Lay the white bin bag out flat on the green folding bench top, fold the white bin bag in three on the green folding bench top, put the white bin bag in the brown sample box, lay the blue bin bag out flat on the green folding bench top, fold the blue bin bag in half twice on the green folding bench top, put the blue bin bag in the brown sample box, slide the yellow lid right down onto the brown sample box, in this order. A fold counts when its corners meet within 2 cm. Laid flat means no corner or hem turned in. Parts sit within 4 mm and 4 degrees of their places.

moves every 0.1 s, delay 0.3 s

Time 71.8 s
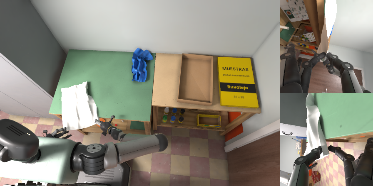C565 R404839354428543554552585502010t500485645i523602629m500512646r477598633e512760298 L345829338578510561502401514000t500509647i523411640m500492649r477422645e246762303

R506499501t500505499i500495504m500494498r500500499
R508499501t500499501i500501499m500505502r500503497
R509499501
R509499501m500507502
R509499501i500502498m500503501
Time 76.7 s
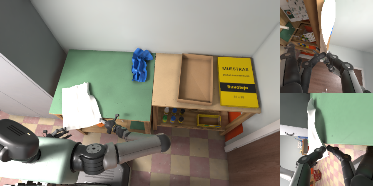C565 R411838356426541553550586503000t500491646i523602629m500507648r477602629e515755296 L345829337578510561502401514000t500509647i523411640m500492649r477422645e246762303

R499499499t500514493i500494505m500478489r500494505
Ri500494505r500491507
R499499499i500494505r500495504
Ri500494505r500497502
Ri500493505r500499501
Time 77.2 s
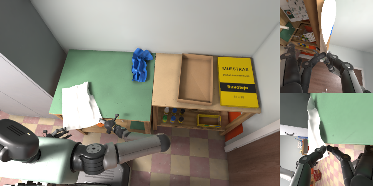C565 R410838356426541553550586503000t500492646i523599632m500507648r477595636e515755296 L345829337578510561502401514000t500509647i523411640m500492649r477422645e246762303

Ri500493504
Ri500493504r500498501
Ri500493504r500499501
Ri500493504r500499501
Ri500493504r500498501
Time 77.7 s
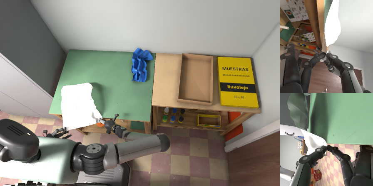C565 R410838356426542553551586503000t500493646i523589639m500507648r477590639e515755296 L345829338578510561502401514000t500509647i523411640m500492649r477422645e246762303

Rr500499500
Ri500496502
hold
Rr500505497
hold
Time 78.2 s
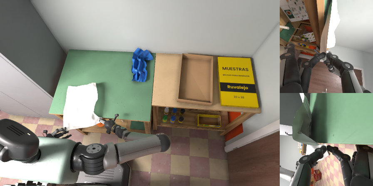C565 R410838356426541553550586503000t500493646i523580644m500507648r477584643e515755296 L345829338578510561502401514000t500509647i523411640m500492649r477422645e246762303

Ri500499500
hold
hold
hold
hold
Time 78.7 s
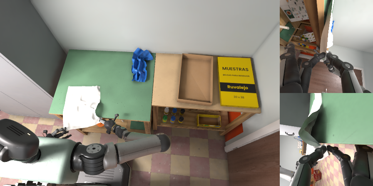C565 R410838356426541553550586503000t500493646i523578645m500507648r477588641e515755296 L345829337578510561502401514000t500509647i523411640m500492649r477422645e246762303

hold
hold
hold
hold
hold
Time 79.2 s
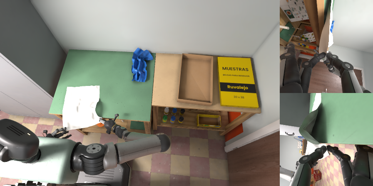C565 R410838356426541553550586503000t500493646i523577645m500507648r477588641e515755296 L345829337578510561502401514000t500509647i523411640m500492649r477422645e246762303

hold
hold
hold
hold
hold
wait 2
